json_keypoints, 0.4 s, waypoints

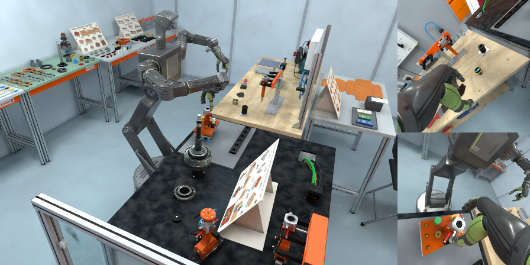R 423 -185 1074, -1 0 -100, -78 63 1, 76, tips 15 1 125, 23 92 126, 6 92 125, -10 40 66, -21 39 60. L 317 398 1066, 0 0 -100, -99 17 0, 34, tips 15 -13 124, 15 -80 125, 6 -43 74, -10 -40 66, -21 -39 60. Base. Camera 940 -1587 1834, -31 78 -54, 92 39 3
{"right": {"points": [425.2, -184.1, 1193.9, 460.8, -214.8, 1073.5, 386.0, -154.7, 1074.3], "thumb": [15.3, 0.9, 124.5], "index": [23.3, 92.0, 125.6], "middle": [6.4, 91.8, 125.0], "ring": [-9.9, 40.0, 66.0], "little": [-21.3, 38.9, 59.6]}, "left": {"points": [316.8, 397.9, 1186.3, 290.2, 402.1, 1066.3, 343.0, 393.0, 1066.2], "thumb": [15.3, -13.3, 124.3], "index": [15.4, -80.3, 125.4], "middle": [6.2, -43.4, 74.5], "ring": [-9.7, -40.2, 66.0], "little": [-21.4, -38.8, 59.5]}, "base": [0.0, 0.0, 0.000]}

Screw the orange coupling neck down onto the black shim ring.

{"right": {"points": [424.8, -183.8, 1175.9, 468.2, -200.5, 1055.3, 377.6, -168.9, 1056.5], "thumb": [15.2, 1.6, 124.4], "index": [23.3, 92.2, 125.6], "middle": [6.3, 91.4, 125.0], "ring": [-10.0, 40.0, 65.7], "little": [-21.0, 38.9, 59.5]}, "left": {"points": [316.4, 398.3, 1186.1, 289.8, 402.5, 1066.1, 342.8, 393.3, 1066.1], "thumb": [15.8, -13.5, 124.3], "index": [16.0, -79.8, 124.8], "middle": [6.2, -43.6, 74.8], "ring": [-9.7, -40.3, 66.3], "little": [-21.2, -38.9, 59.4]}}
